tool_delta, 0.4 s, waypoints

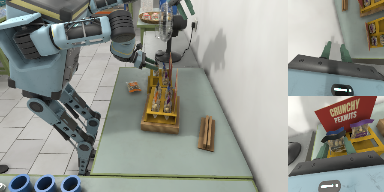R 64 506 958, 92 40 -1, -4 6 -100, 47. L 199 218 898, 47 79 -40, -63 62 47, 30. Base. Camera 605, 0 60 80, 100 1 0

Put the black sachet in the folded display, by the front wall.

R480501509500500500499 L501500501 B500500500
